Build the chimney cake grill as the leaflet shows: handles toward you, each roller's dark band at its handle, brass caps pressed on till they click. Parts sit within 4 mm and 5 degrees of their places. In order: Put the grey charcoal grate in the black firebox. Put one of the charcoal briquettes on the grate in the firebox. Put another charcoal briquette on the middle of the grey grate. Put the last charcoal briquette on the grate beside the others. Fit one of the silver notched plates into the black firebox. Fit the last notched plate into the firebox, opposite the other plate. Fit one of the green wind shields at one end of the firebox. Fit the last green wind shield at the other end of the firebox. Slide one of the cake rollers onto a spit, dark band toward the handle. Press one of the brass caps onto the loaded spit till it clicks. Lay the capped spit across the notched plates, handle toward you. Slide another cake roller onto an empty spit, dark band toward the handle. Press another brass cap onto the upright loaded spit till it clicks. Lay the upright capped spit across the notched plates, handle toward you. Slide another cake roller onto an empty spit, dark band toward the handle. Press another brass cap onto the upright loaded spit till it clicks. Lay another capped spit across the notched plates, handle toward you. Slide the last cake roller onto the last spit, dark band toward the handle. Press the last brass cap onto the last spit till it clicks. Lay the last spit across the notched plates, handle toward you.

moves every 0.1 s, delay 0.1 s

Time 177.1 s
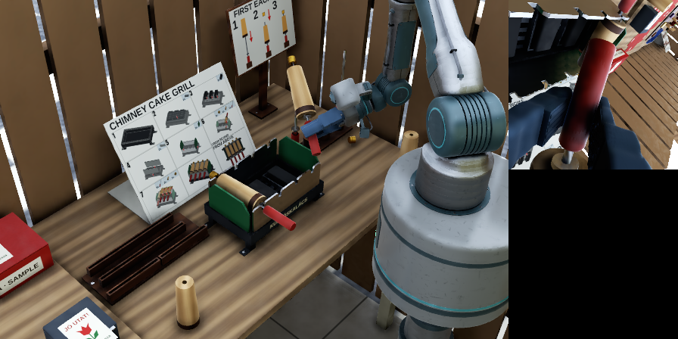C540 R533767605412535469485416447021e591650617

R490511463489486495500
R491512463489487494500
R491513464490487493500
R491514463491487493500
R490515463492487493500
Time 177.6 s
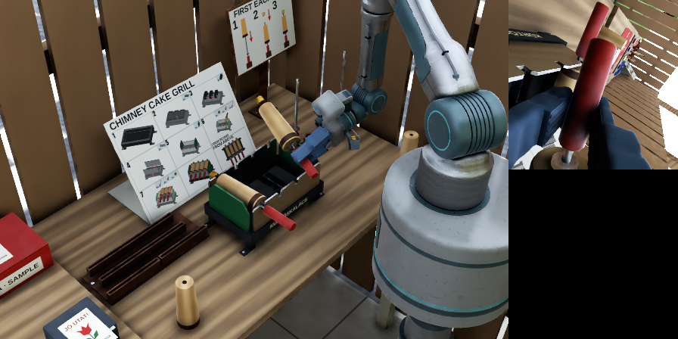C540 R527773585427534440486408465021e576658617

R491515465494490495500
R492514469497493497500
R494512478499497499500
R497510487
R499507495501500501500
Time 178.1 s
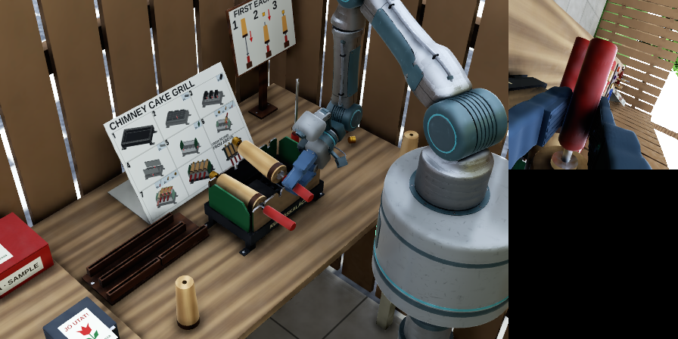C540 R522781569442532426482405473021e561666614

hold
hold
R501502499503499499500
R501506499505497496500
R500510498506495492500
